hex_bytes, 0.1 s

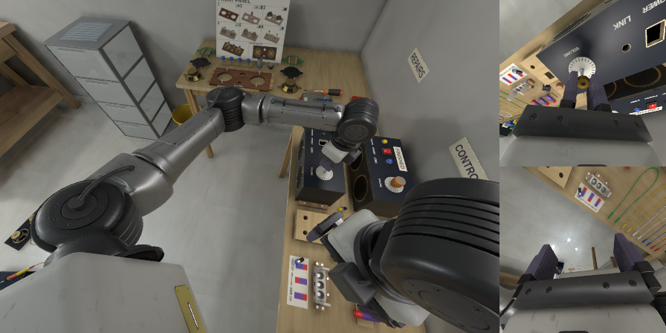R 138 303 12, 0 100 0, 54 0 -84, 94. L 240 465 289, 0 100 0, 76 0 64, 19. Base. Camera 653, 0 86 51, 100 0 0

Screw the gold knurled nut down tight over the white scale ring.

800800800800800800000807801805800800800FFF800800800
